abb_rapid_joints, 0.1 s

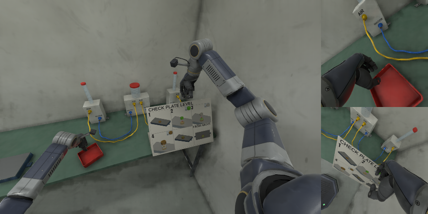R joints 41 93 -55 63 71 -111 20, 548 -302 338, -42 2 -91, 90 -4 -42, 17, tips 17 24 107, 17 69 107, 7 43 74, -10 40 66, -22 39 60. L joints 41 54 -69 66 27 -61 39, 647 294 40, 0 0 -100, -96 -27 0, 26, tips 15 -26 124, 21 -67 125, 4 -67 125, -13 -68 121, -27 -69 109. Torso joints 588. Base. Camera 118 -26 663, 76 -24 -61, -30 -95 0
T_ROB_R: MoveAbsJ [40.6,92.7,-55.0,63.5,70.7,-110.9,20.0], vmax, fine, tool0;
T_ROB_R: g_MoveTo 16.8;
T_ROB_R: Set_thumb [16.5,24.3,106.6];
T_ROB_R: Set_index [17.0,69.1,107.2];
T_ROB_R: Set_middle [6.6,43.2,74.0];
T_ROB_R: Set_ring [-10.2,40.2,65.7];
T_ROB_R: Set_little [-21.7,38.9,59.6];
T_ROB_L: MoveAbsJ [41.0,54.5,-69.2,65.8,26.9,-61.0,39.1], vmax, fine, tool0;
T_ROB_L: g_MoveTo 26.1;
T_ROB_L: Set_thumb [15.0,-26.2,124.5];
T_ROB_L: Set_index [21.3,-67.2,125.1];
T_ROB_L: Set_middle [3.8,-67.4,125.1];
T_ROB_L: Set_ring [-12.7,-67.5,121.5];
T_ROB_L: Set_little [-27.4,-69.5,109.3];
Set_torso [587.7];
Set_base [0.0,0.0,0.0];

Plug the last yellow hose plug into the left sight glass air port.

T_ROB_R: MoveAbsJ [40.7,92.7,-55.0,63.6,70.7,-111.0,20.0], vmax, fine, tool0;
T_ROB_R: g_MoveTo 17.3;
T_ROB_R: Set_thumb [16.4,23.6,106.8];
T_ROB_R: Set_index [16.9,69.0,107.2];
T_ROB_R: Set_middle [6.6,43.6,73.5];
T_ROB_R: Set_ring [-10.3,40.2,65.1];
T_ROB_R: Set_little [-21.4,38.8,59.6];
T_ROB_L: MoveAbsJ [45.9,53.8,-68.7,72.8,26.4,-62.9,38.2], vmax, fine, tool0;
T_ROB_L: g_MoveTo 26.0;
T_ROB_L: Set_thumb [14.9,-26.5,124.2];
T_ROB_L: Set_index [21.2,-67.7,125.3];
T_ROB_L: Set_middle [4.2,-67.2,125.0];
T_ROB_L: Set_ring [-12.6,-67.6,121.4];
T_ROB_L: Set_little [-27.4,-69.7,109.3];
Set_base [0.0,0.1,0.0];
